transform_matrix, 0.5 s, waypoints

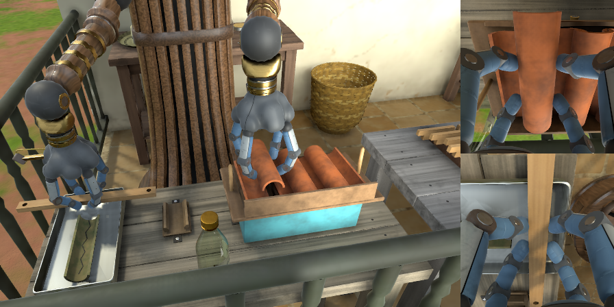R 520 -312 46, 0 0 -100, -70 72 0, 36, tips 0 -26 178, 28 3 178, 1 29 177, -25 -2 177. L 606 134 159, 8 3 -100, -71 71 -4, 68, tips 0 44 178, 44 0 178, 0 -44 178, -44 0 178. Camera 1202 -33 655, -79 12 -60, 17 99 -3
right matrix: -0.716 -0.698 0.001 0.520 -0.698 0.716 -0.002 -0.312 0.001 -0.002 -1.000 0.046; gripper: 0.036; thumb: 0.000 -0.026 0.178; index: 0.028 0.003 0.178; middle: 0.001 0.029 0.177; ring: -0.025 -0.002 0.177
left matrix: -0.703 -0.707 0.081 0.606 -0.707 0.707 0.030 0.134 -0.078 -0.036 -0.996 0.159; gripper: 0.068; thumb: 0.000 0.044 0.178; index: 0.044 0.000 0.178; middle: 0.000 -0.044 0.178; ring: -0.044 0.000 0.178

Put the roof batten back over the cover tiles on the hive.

right matrix: -0.716 -0.698 0.014 0.519 -0.698 0.716 -0.002 -0.297 -0.009 -0.011 -1.000 0.071; gripper: 0.020; thumb: 0.000 -0.016 0.173; index: 0.010 -0.003 0.169; middle: -0.001 0.014 0.170; ring: -0.010 0.002 0.170
left matrix: -0.703 -0.707 0.081 0.606 -0.707 0.707 0.030 0.133 -0.078 -0.036 -0.996 0.160; gripper: 0.053; thumb: 0.001 0.030 0.174; index: 0.026 0.010 0.171; middle: -0.011 -0.027 0.171; ring: -0.027 -0.010 0.171
